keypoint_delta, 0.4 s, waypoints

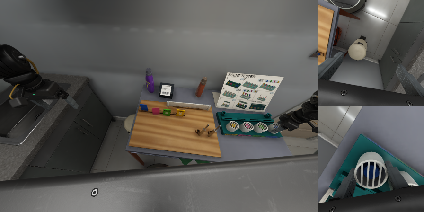R 757 641 280, 0 100 0, -72 0 -70, 57. L -421 374 262, 0 100 0, -100 0 -3, 110. Base. Camera 711, 0 82 57, 100 0 0

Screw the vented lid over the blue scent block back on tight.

R500502501511501430490501570 L500500501 B500500501
